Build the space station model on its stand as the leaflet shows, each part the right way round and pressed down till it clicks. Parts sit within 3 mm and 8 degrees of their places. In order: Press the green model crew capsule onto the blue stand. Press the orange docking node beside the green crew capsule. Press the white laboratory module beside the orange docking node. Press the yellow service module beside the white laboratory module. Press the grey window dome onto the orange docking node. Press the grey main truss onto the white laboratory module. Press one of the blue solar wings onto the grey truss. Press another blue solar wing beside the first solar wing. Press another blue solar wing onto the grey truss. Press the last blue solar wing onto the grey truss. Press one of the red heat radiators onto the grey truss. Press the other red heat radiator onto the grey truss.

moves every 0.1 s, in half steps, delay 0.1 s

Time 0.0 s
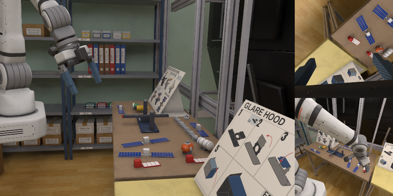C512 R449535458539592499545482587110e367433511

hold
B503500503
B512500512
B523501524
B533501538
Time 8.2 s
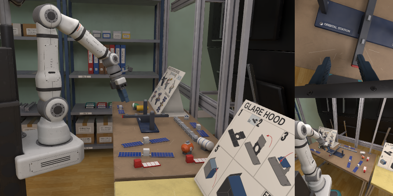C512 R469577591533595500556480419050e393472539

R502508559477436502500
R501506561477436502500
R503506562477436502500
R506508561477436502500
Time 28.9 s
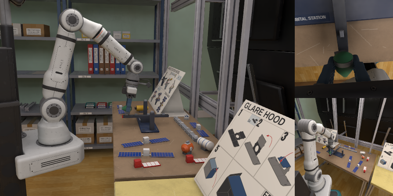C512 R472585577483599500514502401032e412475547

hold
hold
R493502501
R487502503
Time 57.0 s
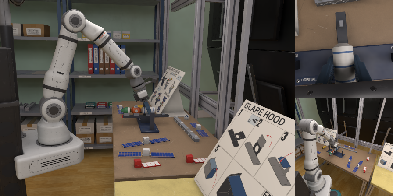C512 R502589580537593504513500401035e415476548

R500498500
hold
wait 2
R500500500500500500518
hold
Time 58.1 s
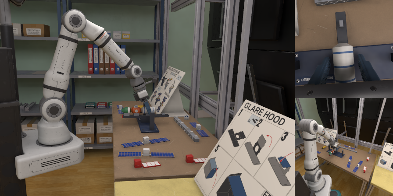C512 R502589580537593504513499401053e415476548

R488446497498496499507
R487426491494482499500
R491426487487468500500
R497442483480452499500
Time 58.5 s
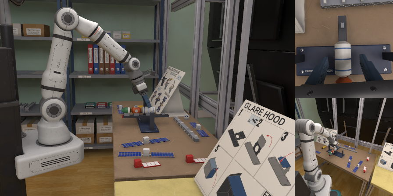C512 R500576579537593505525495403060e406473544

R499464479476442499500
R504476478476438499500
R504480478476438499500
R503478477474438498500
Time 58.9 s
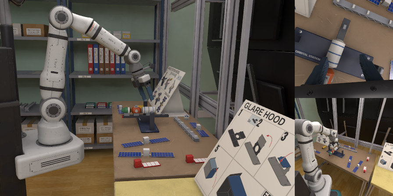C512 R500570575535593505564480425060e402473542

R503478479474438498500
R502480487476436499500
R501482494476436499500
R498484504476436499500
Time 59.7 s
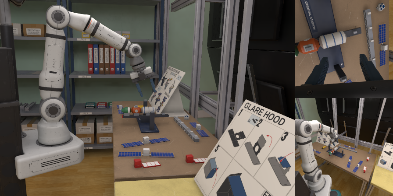C512 R500562576533594505593467516060e401473541

R488494552478436500500
R486498565479436498500
R484500574479438498500
R482502582480438499500
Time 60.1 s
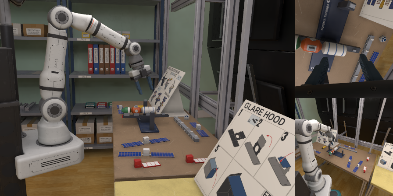C512 R497562589531595504574472561060e403473544

R480504590480436499500
R478506599481436497500
R478506605481436497500
R478506605480436499500
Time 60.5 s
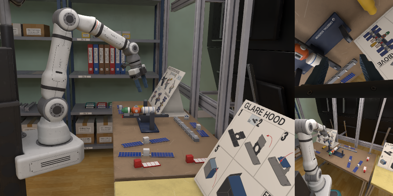C512 R492563610530595505537483591060e408474551

R478510603480436499500
R477528600481438497500
R478550594483442498500
R485578571489458499500
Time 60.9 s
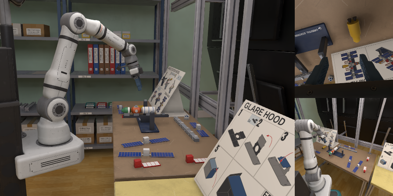C512 R488569631529596504493498600060e414478563

R491596540496476500500
R497586516498490499500
R498562504500496500500
R500532500
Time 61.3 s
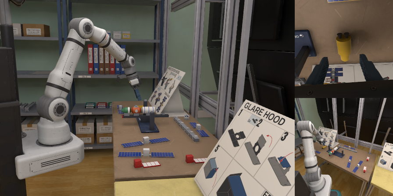C512 R487586636529596505481501598060e419482572

hold
hold
hold
hold
R508520502500502500500
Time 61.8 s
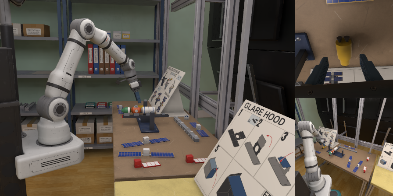C512 R487587636528596505481500598060e419483572

R514542503
R518554504500502500500
R516552503
R514544503
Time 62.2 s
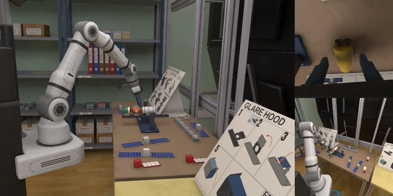C512 R490597637529596505482500598060e424487577

R513536502
R506520501
hold
hold
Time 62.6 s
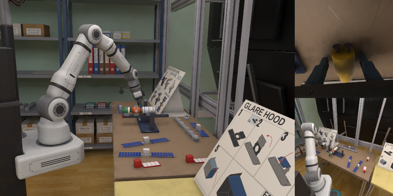C512 R492602637529596505482500598060e427489579

hold
R500500500500502500460
R500500500500502500460
R500500500500500500460
R500500500500500500460
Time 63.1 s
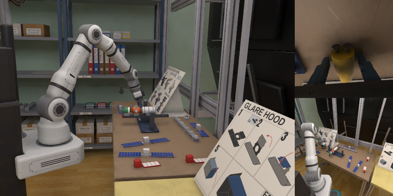C512 R492602637529596505483500599045e427489579

R498500499500500500460
hold
hold
hold
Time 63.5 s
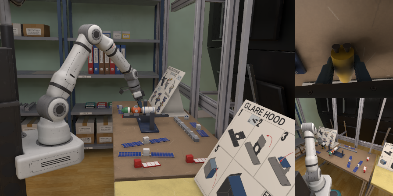C512 R491602637529596505483500599035e427489579

R500472500
R500442500
R501414498502502501500
R502404496502506501500
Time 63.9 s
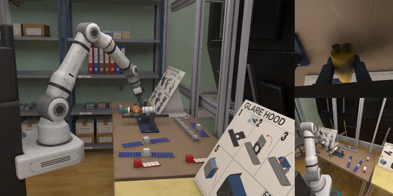C512 R491592637529596505484500599035e423485575

R508400488505518504500
R511408478507532508500
R517436470512548512500
R519466467513558515500
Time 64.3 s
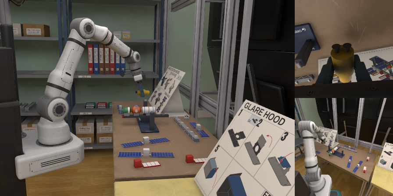C512 R493573633524597505506494600035e420482568

R520486463511562514500
R519492460511562514500
R519494460509564513500
R521494461509564513500
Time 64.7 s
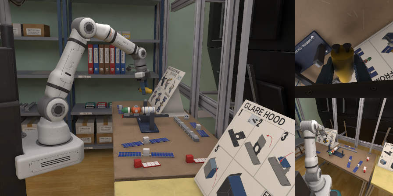C512 R498571625516599503551489586035e423482566

R520494463506564514500
R520492463505564513500
R521492461503564513500
R519492460503564513500
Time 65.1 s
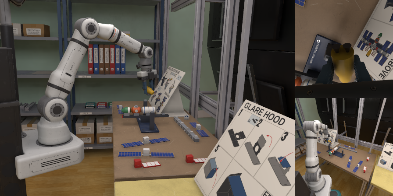C512 R502570618507600501585493552035e427483564

R518492462501566512500
R520492463500566513500
R520494463498564513500
R521494461497564512500
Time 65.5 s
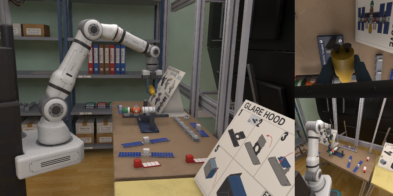C512 R506568610498600500600502507035e431484563

R519492462495564511500
R518492462495564511500
R519492460493566510500
R519492460492566512500
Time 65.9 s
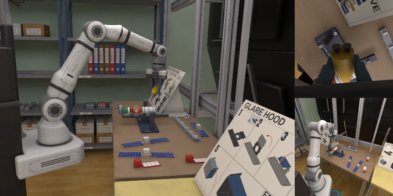C512 R510566602490599499591509460035e436486561

R520492463490564511500
R520490463488564510500
R519484460486564511500
R521478457486564511500
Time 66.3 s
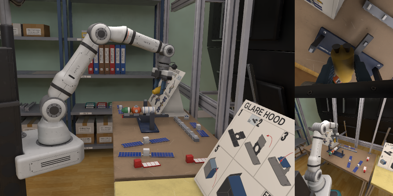C512 R515564594481598497562510422035e442489559

R525474454484562510500
R522476455485560508500
R518508462486550506500
R514542471488538505500
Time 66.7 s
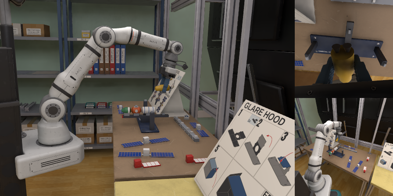C512 R519561585473596497523503403035e448493557

R510564485491522505500
R504568493497508501500
R501570498
R500566500
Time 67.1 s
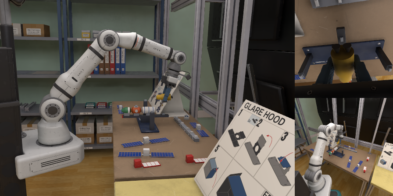C512 R521575582471596496513500401035e452496557

R500560500
R500550500
R500528500
hold
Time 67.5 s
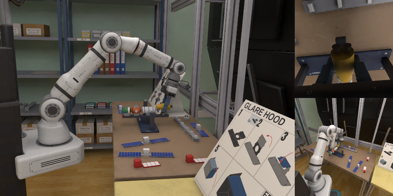C512 R521586583471596496513500401035e455498558

hold
hold
R496504503499500502500
R496508505498500504500
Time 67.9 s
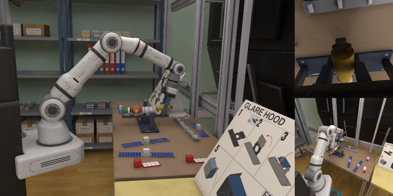C512 R520586583471596496513500401035e455498558

R496508503
R499506502
R500504500
R500506500
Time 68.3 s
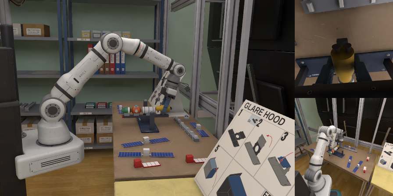C512 R520587583470595495513499401035e455499559

R500508500
R500508500
R500512500
R500514500
